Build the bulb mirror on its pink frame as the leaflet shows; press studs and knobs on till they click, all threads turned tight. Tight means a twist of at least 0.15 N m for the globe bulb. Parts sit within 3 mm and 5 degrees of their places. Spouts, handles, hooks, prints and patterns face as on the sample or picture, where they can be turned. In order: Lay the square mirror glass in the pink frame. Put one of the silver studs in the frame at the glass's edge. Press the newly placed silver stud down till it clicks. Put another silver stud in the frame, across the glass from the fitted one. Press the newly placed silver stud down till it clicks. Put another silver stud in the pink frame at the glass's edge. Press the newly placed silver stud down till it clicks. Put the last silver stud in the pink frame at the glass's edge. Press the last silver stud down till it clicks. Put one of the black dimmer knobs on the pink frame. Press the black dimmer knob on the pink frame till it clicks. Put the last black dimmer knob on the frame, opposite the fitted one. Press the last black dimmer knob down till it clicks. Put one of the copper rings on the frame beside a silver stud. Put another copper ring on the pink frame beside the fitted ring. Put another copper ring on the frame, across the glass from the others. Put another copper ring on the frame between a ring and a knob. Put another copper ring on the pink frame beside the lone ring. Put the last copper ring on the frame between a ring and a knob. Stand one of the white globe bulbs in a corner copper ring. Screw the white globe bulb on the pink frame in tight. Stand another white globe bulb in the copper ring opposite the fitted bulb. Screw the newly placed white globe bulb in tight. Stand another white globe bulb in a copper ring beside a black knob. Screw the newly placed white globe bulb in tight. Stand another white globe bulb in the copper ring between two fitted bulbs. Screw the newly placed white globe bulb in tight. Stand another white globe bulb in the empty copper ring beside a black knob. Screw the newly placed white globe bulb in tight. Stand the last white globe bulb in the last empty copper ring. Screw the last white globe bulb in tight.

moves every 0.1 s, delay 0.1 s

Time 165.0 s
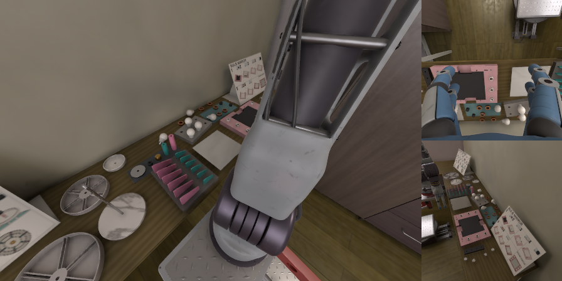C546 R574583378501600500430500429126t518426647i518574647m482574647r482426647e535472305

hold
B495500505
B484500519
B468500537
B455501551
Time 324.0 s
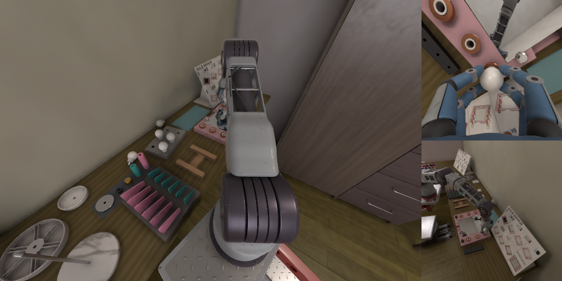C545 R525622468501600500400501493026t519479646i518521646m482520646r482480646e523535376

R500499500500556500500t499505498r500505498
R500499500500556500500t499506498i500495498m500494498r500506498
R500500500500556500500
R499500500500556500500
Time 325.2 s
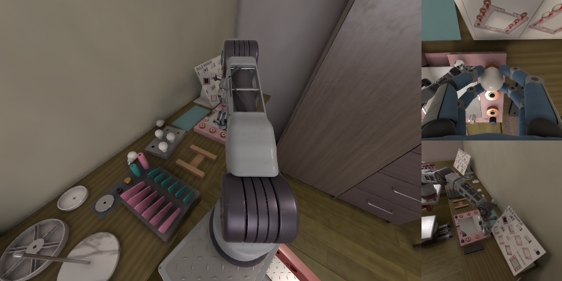C545 R525623468501600500577500563025t518480646i518521646m482520646r482481646e523535376

R499499501500556500500t500503499i500496499r500503499
R499499501500556500500
R499499500500556500500t500504499
R500499500500556500500m500494498
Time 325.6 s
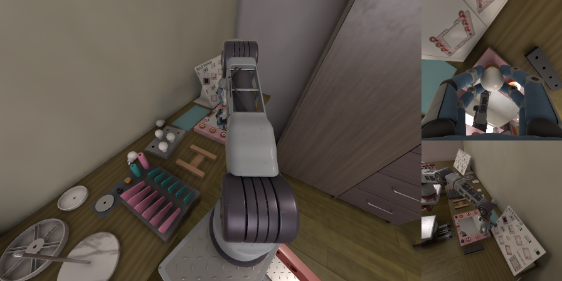C545 R525623468501600499600499495025t519480646i518521646m482521646r482480646e523535376

R500500501500556499500i500495499m500493498r500504499
R500500500500556499500
R500499500500556500500m500494499r500503499
R500499500500557500500t500503499i500496499m500495499r500502499
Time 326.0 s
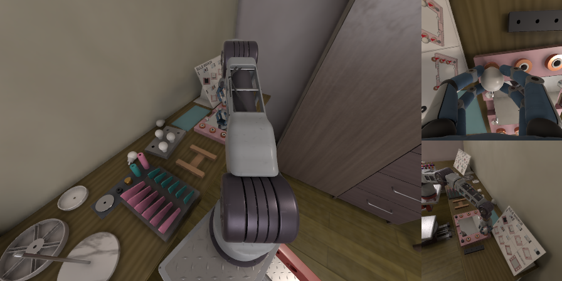C545 R525623468501600500554499416025t519480646i518521646m482521646r482480646e523535376

R500500500500553500500t500502499i500497499m500496499r500501499
R500500500500533500500i500498499m500497499
Ri500499500m500498499r499500500
Rt500504499i500496499m500495498r500503499
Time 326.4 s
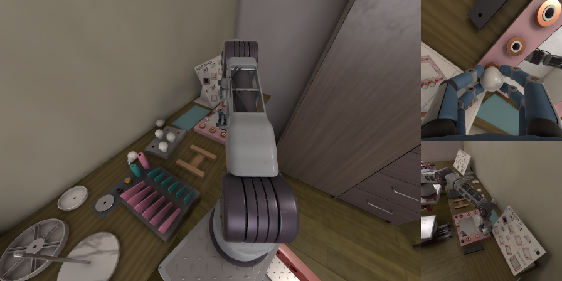C545 R525623468500600500517500401026t519479646i518521646m482521646r482480646e523535377

Rt500506498i500493498m500492497r500506498
Rt500505498i500494498m500493498
Rt500501500i500498500m500498500r500501500
Rt500499500i500501500m500501500r500499500
R500499500500499499500t500499500i500502500m500502500r500498500
R500499500500494499500t500498500i500502500r500498500
R500499500500475500500i500502500m500502500r500498500
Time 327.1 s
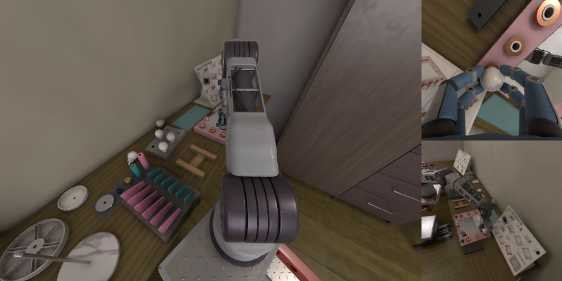C545 R525623468501600500519499402028t519479646i518523646m482522646r482479646e523535376

R500500500500456501500t500496500i500503500m500504500r500497500
R500500500500447500500i500504500m500504500r500497500
R500500500500445500500t500497500i500503500
R499500500500444500500t500498500i500501500r500498500
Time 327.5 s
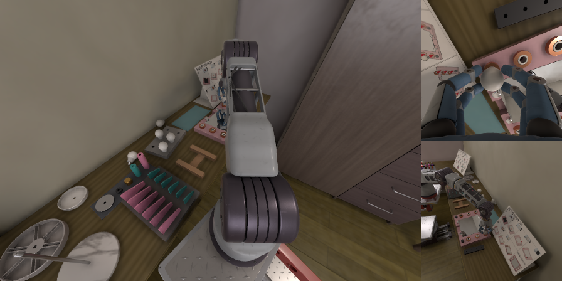C545 R525623468501600500574499433035t519475646i518526646m482526646r482476646e523535376

R500501500500444500500r500498500
R500500500500444500500m500501500r500498501
R501500500500445500500
R500500500500445500500i500500501
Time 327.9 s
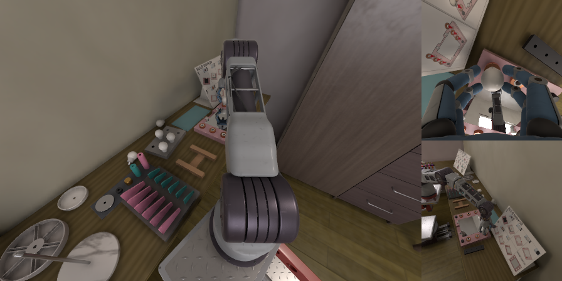C545 R525623468501600500599499511037t519473646i518527646m482527646r482473646e523535376

R500500500499445500500
R500500500499444500500
R500500500500444501500
R500500500500445501500
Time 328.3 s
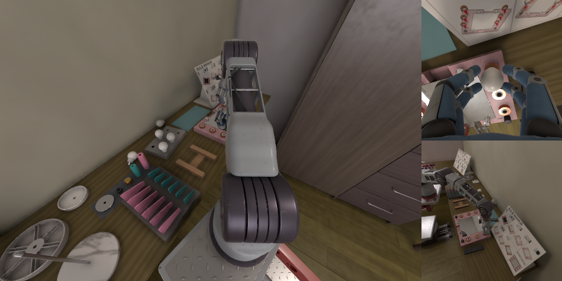C545 R525623468501600500558499581038t519473646i518527647m482527646r482473647e523535376

R500500500500445500500
R500500500500445500500
R500500500500444500500
R500500500500444500500
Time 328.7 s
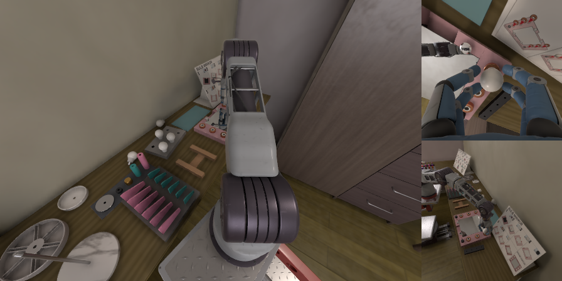C545 R525623468501600500469500595037t519473646i518527647m482527646r482473647e523535376

R500500500500449500500
R500500500500468500500
hold
R500500500500498500500
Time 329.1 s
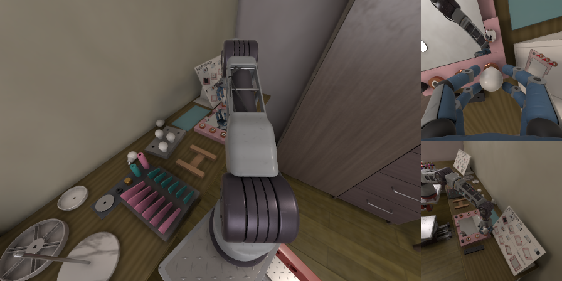C545 R525623468501600500428501569037t519473646i518527647m482527646r482473647e523535376

hold
hold
Rt499501500i500497499m500499500r500502500
R501500500500501500500t499504500i500494499m500496500r500505500
R501500500500502500500i500494500r500505500
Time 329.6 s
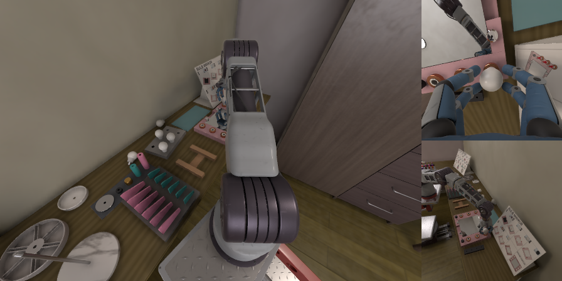C545 R525623468501600500428501569032t518475646i518523646m482525646r482476647e523535376

R501500500500505500500t500504500i500495500m500496500r500505500
R500500500500521500500t500504500m500496500r500504500
R500500500500538500500t500504499i500493498m500494499r500507498
R500500500500546500500t500511496i500484494m500485495r500516494
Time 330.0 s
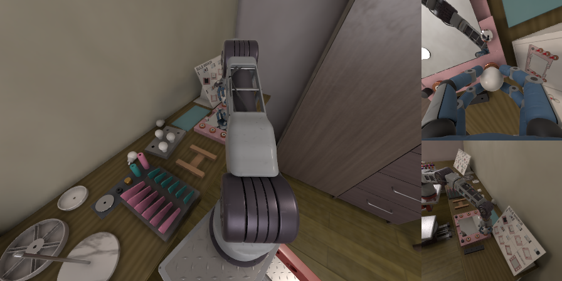C545 R525623468501600500452500588026t518478647i518521647m482522646r482479647e523535376

R500500501500547500500t500515494i500477491m500479492r500522491
R500500501500548500500i500478491
R500499500500548500500t500511496i500483493m500486494r500517493
R500499500500547500500t500509497i500485494m500489496r500516494
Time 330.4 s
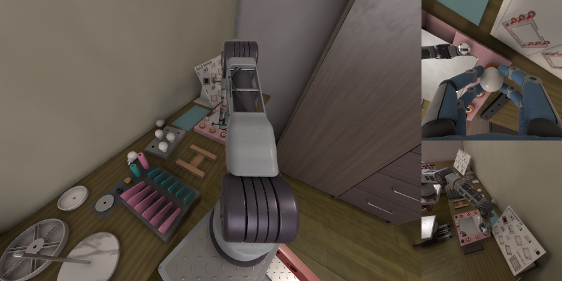C545 R525623468501600500522500598022t518480646i518518646m482519645r482481646e523535377

R500499500500547500500t500508497i500487495m500490496r500514495
R500499500500548500500r500513495
R500499500500546500500i500488496m500490497
R500499500500535499500i500486495m500489496r500514495
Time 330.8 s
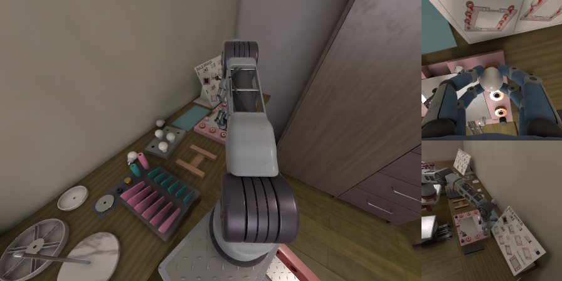C545 R525623468501600500580500560023t519480646i518519646m482519645r482481646e523535377

R500499500500523499500i500487495m500490496r500513495
R500499500500518500500
R500499500500517500500
R500499500500517500500
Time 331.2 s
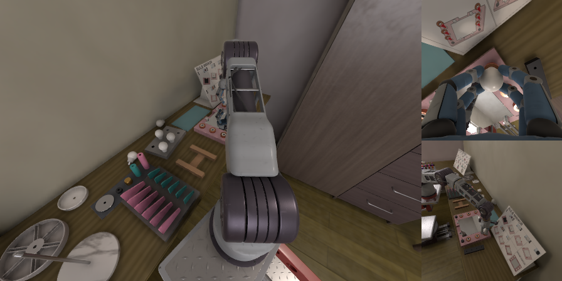C545 R525623468501600500596499530023t519480645i518519646m482519645r482481646e523535377

R500499500500517500500
R500499501500518500500
R500499501500518500500i500486495m500488496r500514495
R500498500500517500500t500509497i500485494m500487495r500515494
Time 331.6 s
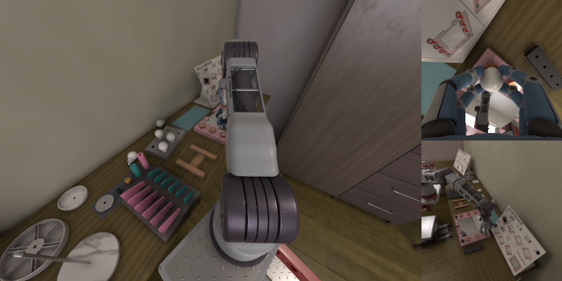C545 R525623468501600499600499506022t519480645i518519646m482519645r482481646e523536377

R500498500500517500500t500511496i500482493m500484494r500518493
R500499500500517500500t500509497i500485494m500487495r500516494
R500499501500517500500t500508497i500486495m500489496r500514495
R500498501500517499500
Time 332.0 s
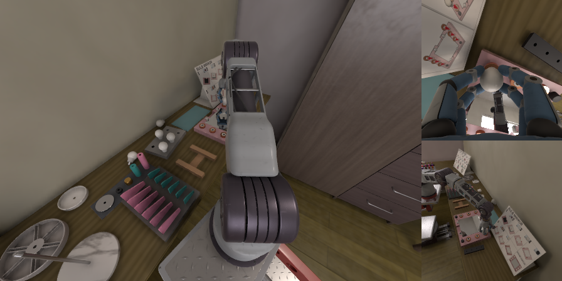C545 R525623468501600499597499477022t519481645i518519646m482519645r482481646e523536377

R500498500500517499500i500485495m500488496r500515495
R500499500501517500500t499510497i500483494m500485495r500517494
R500499501501518500500t499512496i500481492m500483494r500519492
R500498501500518500500t499507497i500486495m500489496r500513495
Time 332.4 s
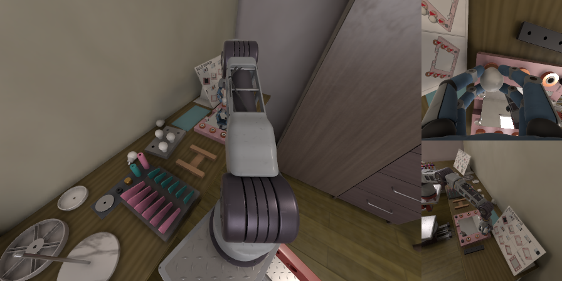C545 R525623468501600500590499455022t518481645i518519646m482519645r482481646e523535376

R500498501500517500500t500508497r501514495
R500499500500517500500i501484494m501487495r501515495
R500498500500517500500t500510496i501482493m501484494r501517493
R500498501500517500500t500511496i501481492m501483494r501518493
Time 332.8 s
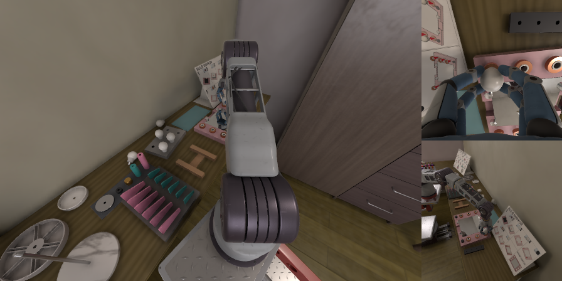C545 R525623468501600500575499434022t519481645i518519646m482519645r482481646e523535376

R500499501500517500500t500510497i501483494m501486495r501516494
R500498500500517500500t500511496i501481492m501483494r501518493
R500498500500518500500i501482493
R500499500500518500500t499510496i501482493m501484494r501517493
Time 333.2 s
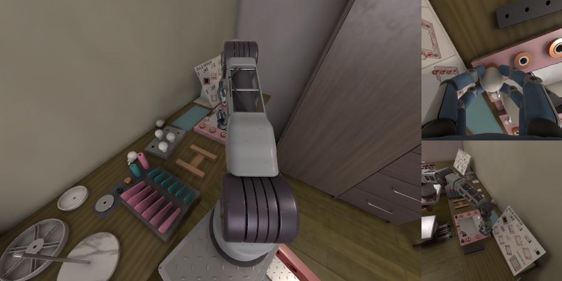C545 R525623468501600500553499415022t519481645i518519646m482519645r482482645e523535377

R500498501500517500500i501483493m501485494r501516494
R500498500500513500500
R500498500500509500500
R500498500500507500500
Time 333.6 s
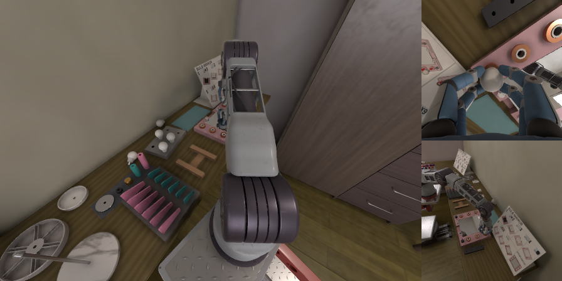C545 R525623468501600499539499408022t518481645i518519646m482520645r482482645e523535377

R500498500500506500500
R500500500500499500500
hold
hold
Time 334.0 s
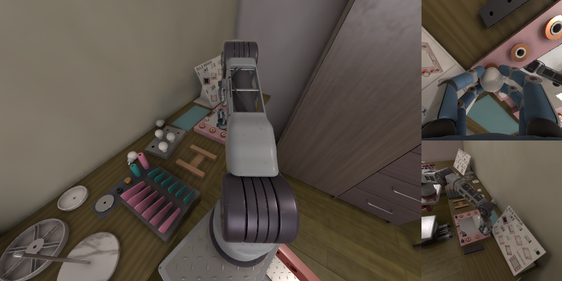C545 R525623468501600500538499408022t518481645i518519646m482519645r482482645e523535377

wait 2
Rt500508497i501487495m501488496r501512496
Rt500503499i500495499m500495499r500505499
Rt500499500i500501500m500501500r500499500
hold
Rt500499500r500499500
Ri500501500m500500499r500499500
Rt500498500i500503500m500502500r500497500
Rt500494500i500507500m500506500r500493500
Rt500493500i500508500m500507501r500492500
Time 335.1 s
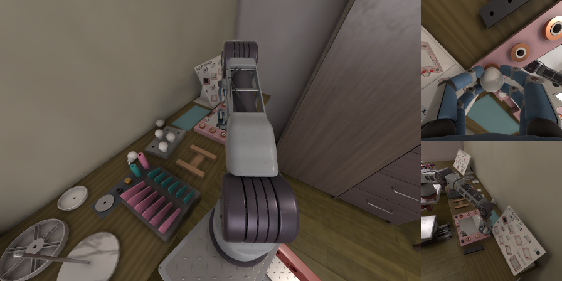C545 R525623468501600500538499407030t518477646i518523646m482523645r482478646e523536377

Rt500496501
Ri500502501m500502501r500497501
Rr500500501
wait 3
R500486500
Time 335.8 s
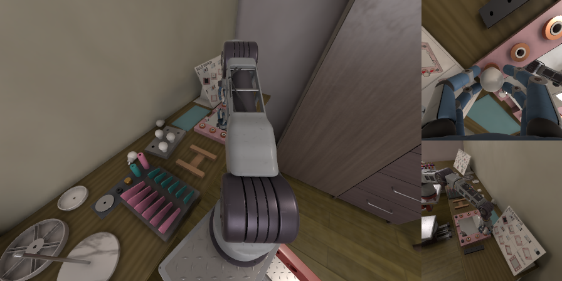C545 R525623468501600499537499407039t518473647i518528647m482528647r482472647e523536377

R498474499500498500500
R490476495500486499500
R480488490499472498500
R475494488499465497500
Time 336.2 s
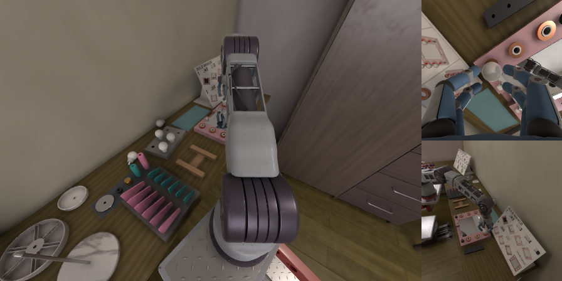C545 R522615466502600500551499414039t518473647i518528647m482528647r482473647e520529374

R475500487499463496500
R474503487499463497500
R474503487499463497500
R474503487499462497500
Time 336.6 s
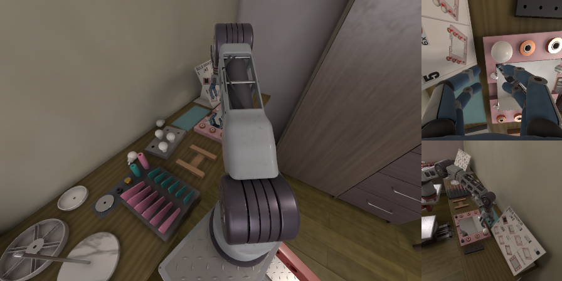C545 R511615461507600500588494454039t518473647i518528647m482528647r482473647e513522370

R475502487499462497500
R475503487499463497500
R475503487498463497500
R475503487498462497500
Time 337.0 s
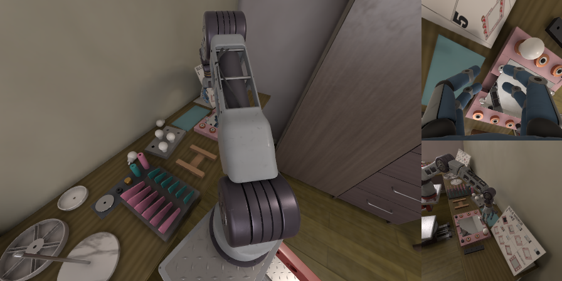C545 R500616455511599504599489509039t518473647i518528647m482528647r482473647e506516366

R475503487498462496500
R475503487498463496500
R475502488498463496500
R476502488499463496500
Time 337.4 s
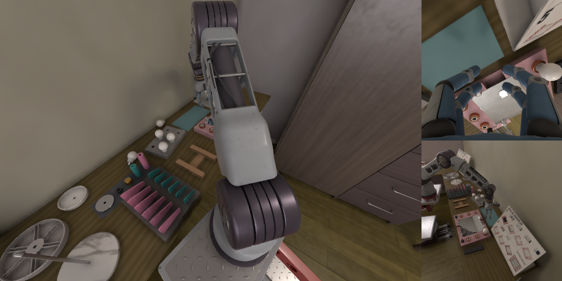C545 R489617450514599507577485561039t518473647i518528647m482528647r482473647e500512362

R476503487499463496500
R475503487498463496500
R475503487498463495500
R476503487498463495500
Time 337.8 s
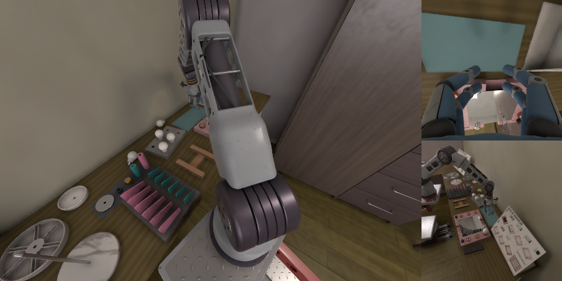C545 R477619444515598514524483595039t518473647i518528647m482528647r482473647e494508358

R476502487498462495500
R476503487498463495500
R476503487499463494500
R476503487499463494500
